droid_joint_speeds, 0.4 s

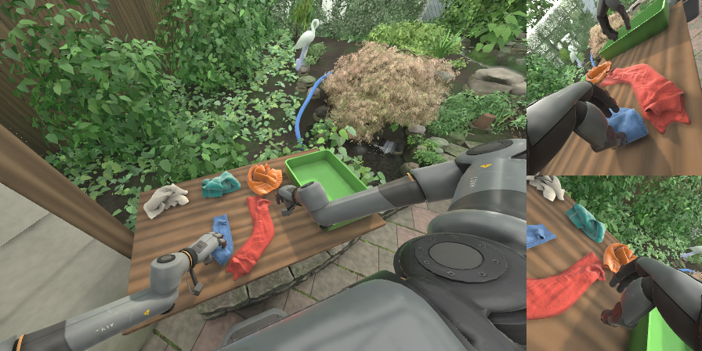R joints 50 84 -98 125 5 -41 97, 469 -239 133, -1 0 -100, 100 9 -1, 45, tips 16 16 124, 26 77 125, 6 78 125, -15 78 121. L joints 30 60 -86 112 -16 -23 70, 409 60 63, 12 -12 -99, -65 74 -17, 39, tips 17 -20 124, 26 -75 124, 6 -76 125, -15 -76 121. Torso joints 772. Base. Camera 125 -26 746, 64 -23 -73, -33 -94 0

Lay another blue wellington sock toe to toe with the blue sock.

[0.00, 0.00, 0.00, 0.00, 0.00, 0.00, 0.00, 0.53, 0.000, 0.000, 0.000, 0.000, 0.000, 0.000, 0.000, 0.000, 0.000, 0.000, 0.000, 0.000, -0.15, -0.01, 0.11, -0.14, -0.16, 0.27, -0.04, 0.60, 0.000, -0.003, 0.000, 0.000, 0.004, 0.000, 0.000, 0.000, 0.000, 0.000, 0.004, 0.000, 0.000, 0.000, 0.000, 0.000]
